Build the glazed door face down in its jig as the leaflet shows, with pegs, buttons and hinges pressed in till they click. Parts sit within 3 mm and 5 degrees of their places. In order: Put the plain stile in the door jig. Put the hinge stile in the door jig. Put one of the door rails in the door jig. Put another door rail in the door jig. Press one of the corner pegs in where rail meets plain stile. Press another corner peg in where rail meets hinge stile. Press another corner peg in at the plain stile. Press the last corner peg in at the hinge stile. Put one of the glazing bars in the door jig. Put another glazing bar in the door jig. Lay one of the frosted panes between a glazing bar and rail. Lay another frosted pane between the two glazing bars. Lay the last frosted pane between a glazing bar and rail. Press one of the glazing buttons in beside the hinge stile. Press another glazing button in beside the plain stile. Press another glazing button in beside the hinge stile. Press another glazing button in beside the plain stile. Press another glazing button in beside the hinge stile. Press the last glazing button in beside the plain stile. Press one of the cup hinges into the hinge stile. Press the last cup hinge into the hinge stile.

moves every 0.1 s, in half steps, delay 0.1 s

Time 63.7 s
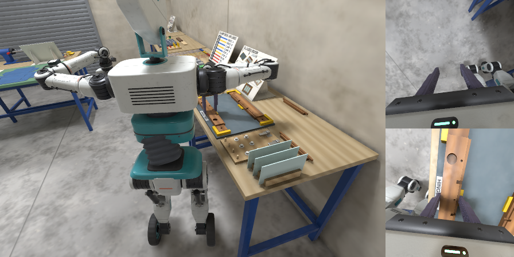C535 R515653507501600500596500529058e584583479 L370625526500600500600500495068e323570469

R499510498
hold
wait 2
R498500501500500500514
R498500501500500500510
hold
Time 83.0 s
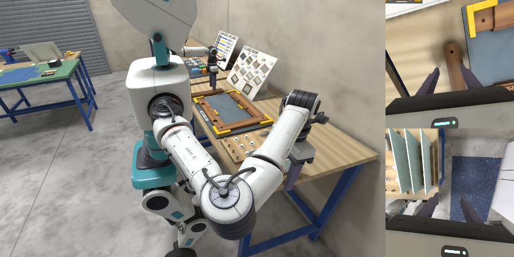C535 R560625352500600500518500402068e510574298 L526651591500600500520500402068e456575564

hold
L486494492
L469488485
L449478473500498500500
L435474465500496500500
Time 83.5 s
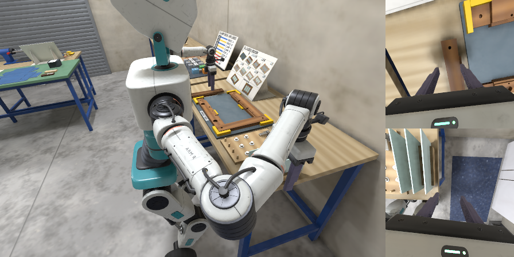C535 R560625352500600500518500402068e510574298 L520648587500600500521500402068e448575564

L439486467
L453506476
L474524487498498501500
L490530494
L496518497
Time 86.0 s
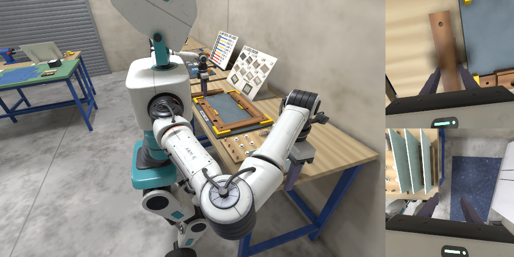C535 R560625352500600500518500402068e510574298 L509658582500600500523500403058e438575562

L502464499
L509446491
L519436481497500499500
L542448461496498500500
L565466439495494498500
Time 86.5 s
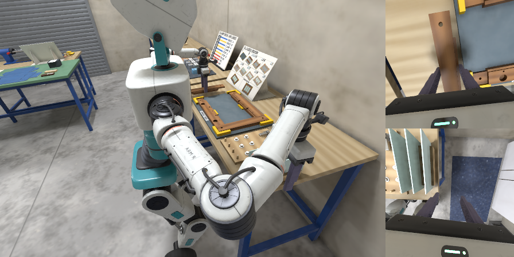C535 R560625352500600500518500402068e510574298 L511648580501600500523500403058e438575562

L576476427495494498500
L575482425493494499500
L562500439495496498500
L541520459496498497500
Re500502500 L522530481e516496500
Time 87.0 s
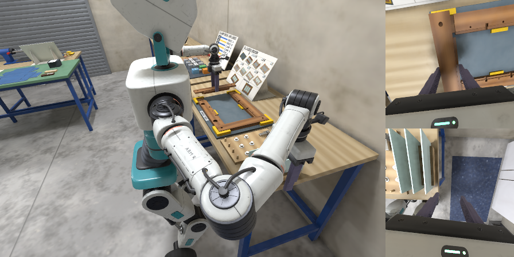C535 R560625352500600500518500402068e510574298 L529642562501600495528495404058e453575564

L508532493
L502520499
L498508501
hold
hold
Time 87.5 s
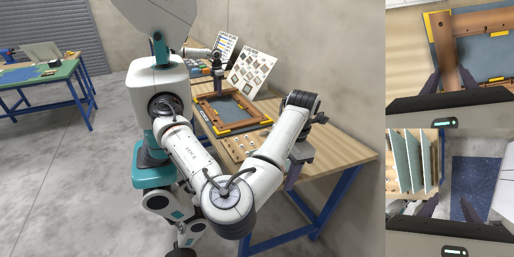C535 R560625352500600500518500402068e510574298 L532648559502600494528493404058e456575564

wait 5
L500506500500498500500
L500512500
L499514498
L500510500
L499504503
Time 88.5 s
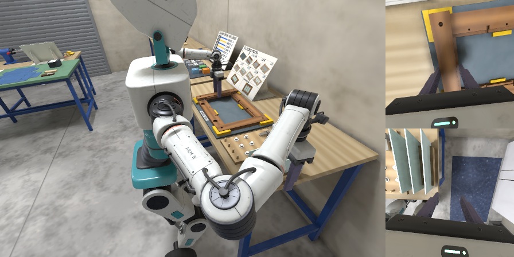C535 R560625352500600500518500402068e510574298 L532651559502600494529493404058e456575564

L498500505
L499502503505500502500
L500506500508500502500
L500510500508500502500
L501512497508500502500
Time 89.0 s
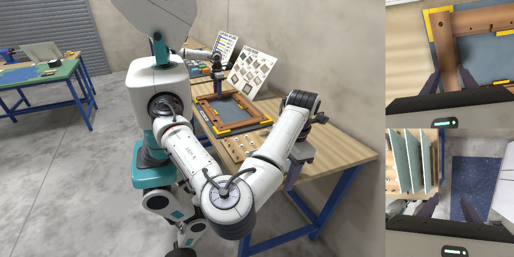C535 R560625352500600500518500402068e510574298 L532652560501600498529497404058e456575564

L501514497
L501514497
L500508500
hold
hold
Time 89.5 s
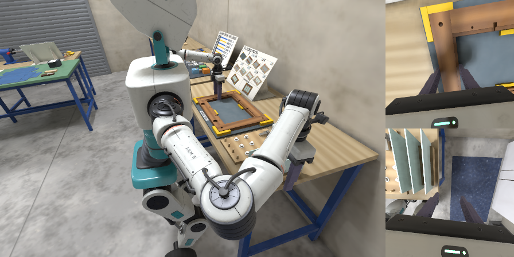C535 R560625352500600500518500402068e510574298 L532655560500600500529500404058e458576564

L500502500500500500514
L500502500500500500510
hold
hold
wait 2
L500488500
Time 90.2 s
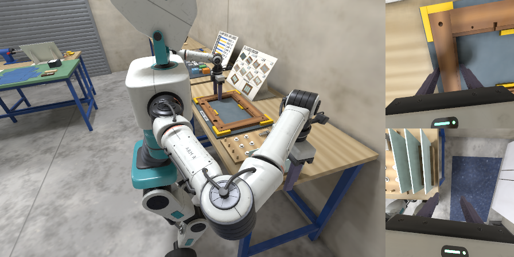C535 R560625352500600500518500402068e510574298 L532656560500600500529500404068e458576564

L500472500
L499456494
L499444482
L499452457
L499472423
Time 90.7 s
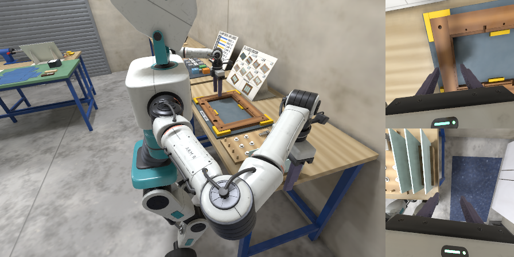C535 R560625352500600500518500402068e510574298 L532644555501600501529500404068e457574564

L498490396
L498496380
L499498373
L498498371
L496498372
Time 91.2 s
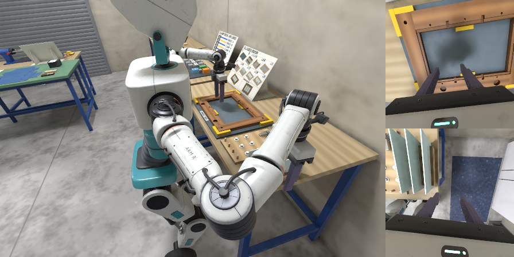C535 R560625352500600500518500402068e510574298 L531643523501600501529501404068e468575563

L496498372
L498496371
Re502500499 L498496371e601462459
L498498371e605456447
Re497496499 L499496373e606478431
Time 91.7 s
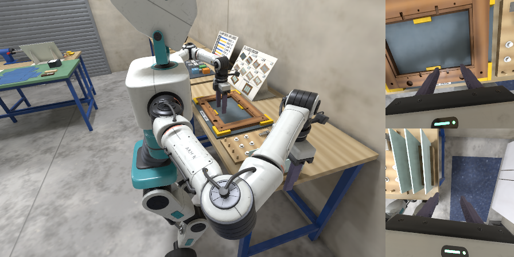C535 R560625352500600500518500402068e510574298 L531642491501600501529501404068e488573556

L498496371
L499494373
L497498374
L497498374
L498504387
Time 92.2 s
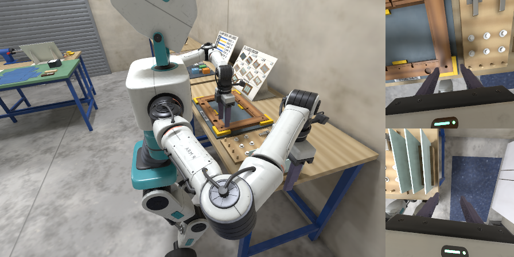C535 R560625352500600500518500402068e510574298 L530641456500600501529501404068e516570533

L498514412
L500526445
L502534474e510514476
L502530492e503512496
Le499506503
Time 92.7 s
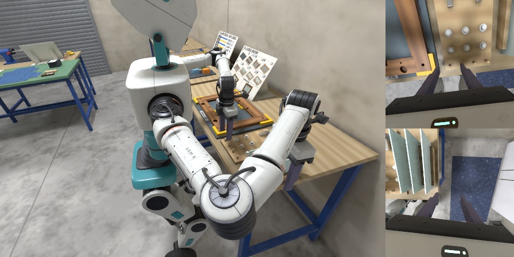C535 R560625352500600500518500402068e510573298 L529647439500600501529501404068e527573513

hold
hold
hold
hold
L500500500500502500460
L500500500500502500460
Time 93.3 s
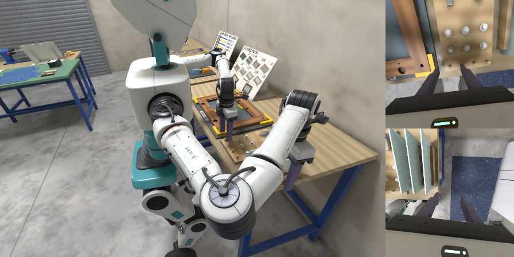C535 R560625352500600500518500402068e510573298 L530648439500600500528500404068e527573514

L500500500500500500460
L500500500500500500462
hold
hold
L500504500
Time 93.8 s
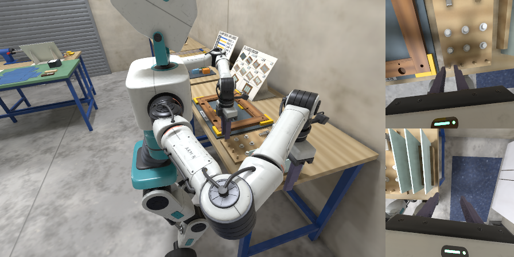C535 R560625352500600500518500402068e510573298 L530648439500600500528500404024e527573514

L500516500
L500526500
L500524500
L500514500
L500506500
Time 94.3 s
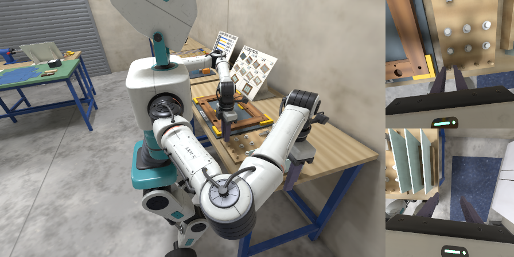C535 R560625352500600500518500402068e510573298 L530653439500600500528500404024e527576513

L500502500
hold
hold
L500500500500498500476
hold
hold
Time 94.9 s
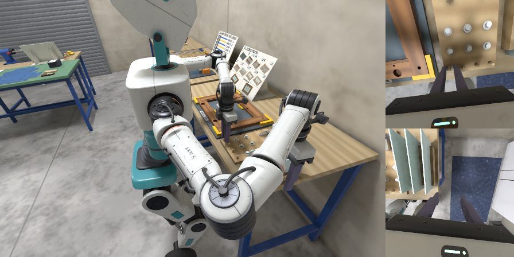C535 R560625352500600500518500402068e510573298 L529653439500600500529500404024e527576513

hold
hold
hold
L500490500
L500474500
L503460510
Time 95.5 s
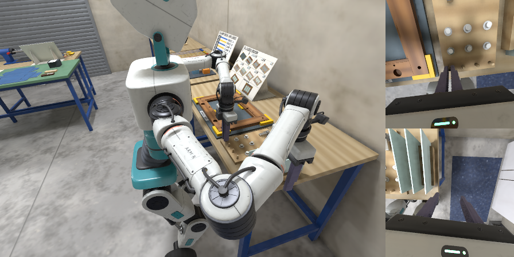C535 R560625352500600500518500402068e510573298 L530651439500600500529500404008e527575514

L505452527
L511460553
L518478583
L523490606
L527494617
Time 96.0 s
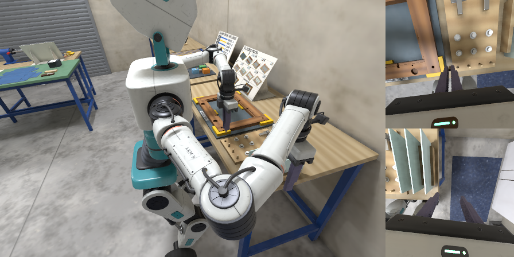C535 R560625352500600500518500402068e510573298 L533642453500600500529500404008e518571530

L528494622
L528494622
L528494622e423494567
L529494623
L528494622
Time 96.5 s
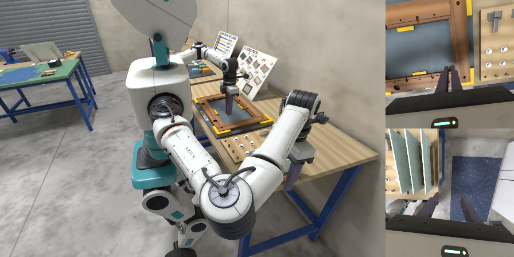C535 R560625352500600500518500402068e510573298 L540640483500600500529500404008e501570548

L528494622
L529494623
L529494623
L528494622
L528494622
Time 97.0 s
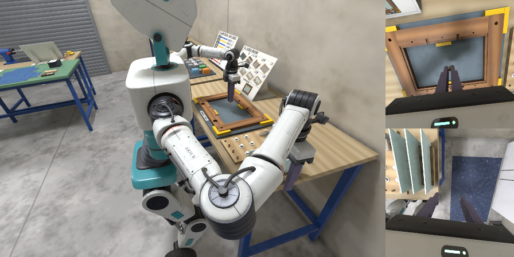C535 R560625352500600500518500402068e510573298 L547639517500600500529500404008e484572558

L528494622e479494507
L529494623
L529494621
L529494616
L525502600502502499500
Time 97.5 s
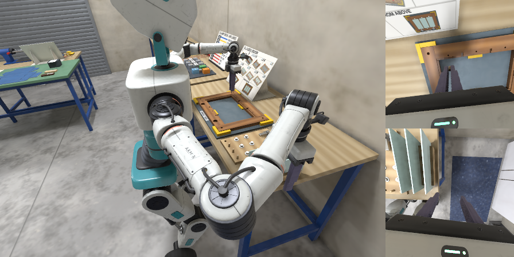C535 R560625352500600500518500402068e510573298 L556637554500600499529499404008e481571559

L519516576
L512528548
L509536520
L505530504
hold
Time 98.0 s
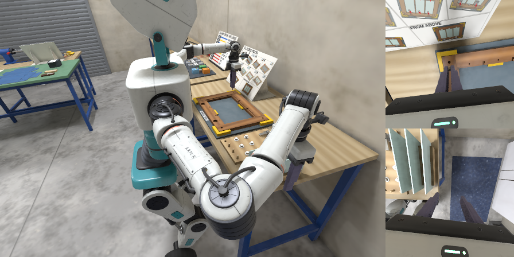C535 R560625352500600500518500402068e510573298 L559643569500600500528500404008e485574558

hold
hold
L500500500
hold
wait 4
L508506502
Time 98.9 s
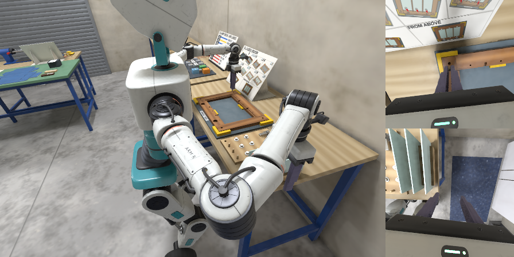C535 R560625352500600500518500402068e510573298 L559644569500600500528500404008e485574558

L516512505
L514514504
L505512502
L500514500
L500518500
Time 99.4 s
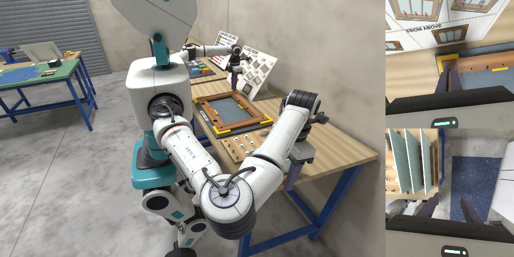C535 R560625352500600500518500402068e510573298 L562647570500600500528500404008e488575557

L500520500
L502518499
L500520500
L500524500
L500524500
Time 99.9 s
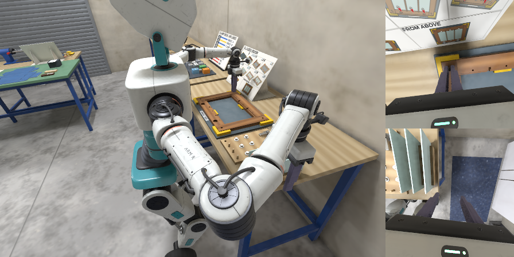C535 R560625351500600500518500402068e510573298 L562650570501600500528500404008e488576556

L500520500
L500506500
L500498500
L500496500
hold
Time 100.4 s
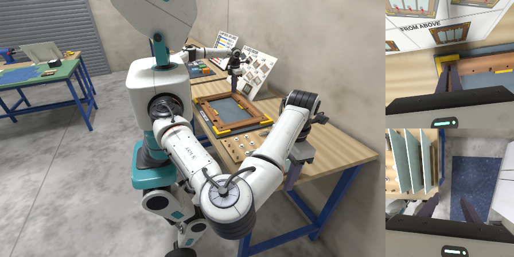C535 R560625352500600500518500402068e510573298 L562651570500600500528500404008e488577556

hold
hold
L500498500500500500516
hold
hold
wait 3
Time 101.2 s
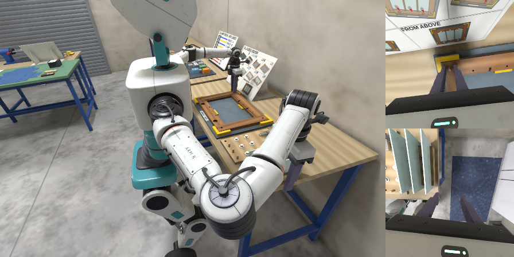C535 R560625352500600500518500402068e510573298 L562650570500600500528500404024e488576556

L500498500
L500484500
L499466498
L496456484
L492456465
L489472438e479482507
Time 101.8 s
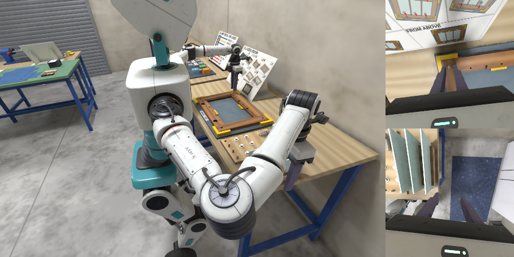C535 R560625352500600500518500402068e510573298 L561644568500600500528500404024e487574557

L483490411
L477500392
L474502382
L474502377
L476502376
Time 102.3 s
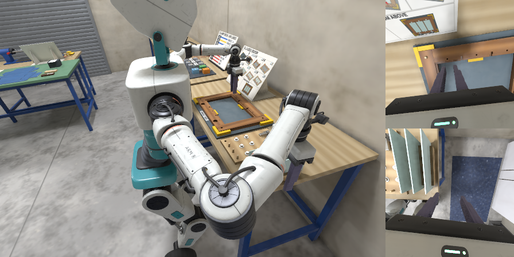C535 R560625352500600500518500402068e510573298 L556641544501600501528501404024e482572559

L477502378
L476502376e534492484
L474504377
L475502379
L474502377
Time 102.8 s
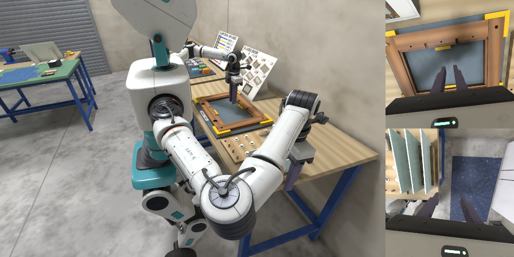C535 R560625352500600500518500402068e510574298 L549641507501600501528501404024e492571554

L474502377
L477502378
L477502378
L475502379e569494435
L475502379e571492420
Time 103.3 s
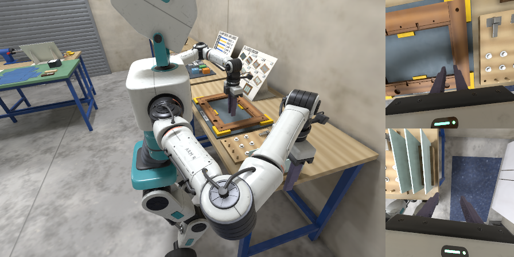C535 R560625352500600500518500402068e510574298 L542642473500600501528501404024e511571539

L475502379
L475504379
L476502381
L477502387
L482510409
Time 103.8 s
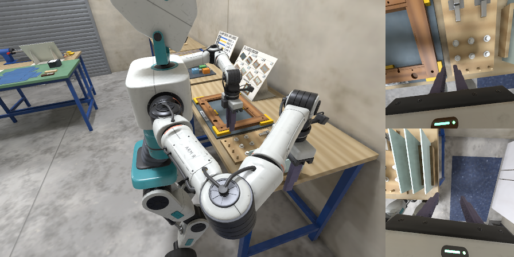C535 R560625352500600500518500402068e510573298 L536642444500600501528501404024e525570517

L488520436
L493538467
L498550488
L501538497
L500520500
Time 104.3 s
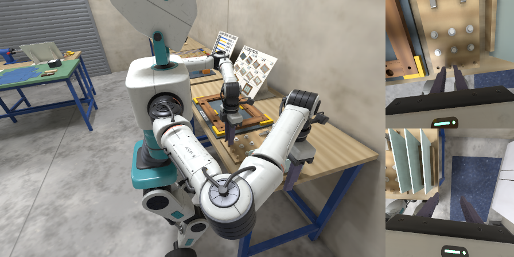C535 R560625352500600500518500402068e510573298 L533650429500600500528500404024e530575503

hold
L500502500
hold
hold
L500500500500500500476
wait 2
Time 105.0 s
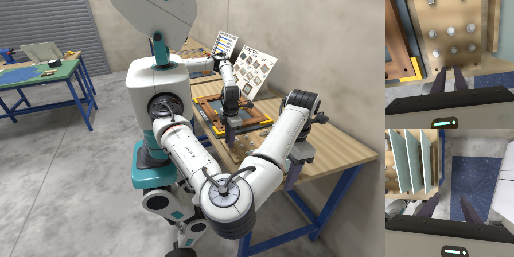C535 R560625352500600500518500402068e510573298 L533653428500600500528500404024e530576503

hold
hold
hold
L498490501
L498472501
L497458511
